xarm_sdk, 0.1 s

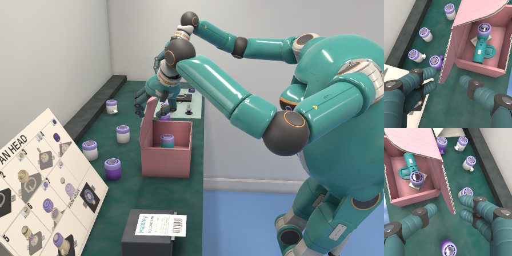R 594 -180 264, 37 47 -80, 92 -27 27, 32, tips 0 -25 145, 12 24 147, -12 24 146. L 590 203 257, 38 -47 -80, -92 -28 -28, 32, tips 0 25 145, 12 -24 147, -12 -24 147. Base. Camera 445 1124 607, 3 -92 -39, -100 -4 2
right.set_servo_cartesian([594.4, -179.5, 264.2, 161.2, -32.4, 84.1])
right.set_gripper_position(214)
right.move_thumb(0.0, -24.7, 145.1)
right.move_index(11.5, 24.3, 146.9)
right.move_middle(-11.5, 24.0, 146.4)
left.set_servo_cartesian([590.2, 203.5, 256.8, -160.9, -32.6, -83.9])
left.set_gripper_position(214)
left.move_thumb(0.0, 25.1, 145.4)
left.move_index(11.5, -23.8, 146.9)
left.move_middle(-11.5, -23.7, 146.8)
base.move(0.0, 0.0, 0.0)

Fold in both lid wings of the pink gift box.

right.set_servo_cartesian([607.0, -189.4, 259.5, 158.4, -21.9, 90.9])
right.move_thumb(0.0, -24.6, 145.1)
right.move_index(11.5, 24.2, 147.0)
right.move_middle(-11.5, 24.2, 146.4)
left.set_servo_cartesian([604.7, 210.7, 261.2, -157.0, -22.1, -90.2])
left.move_thumb(0.0, 25.0, 145.4)
left.move_index(11.5, -23.9, 146.9)
left.move_middle(-11.5, -23.8, 146.7)
base.move(0.0, 0.1, 0.0)
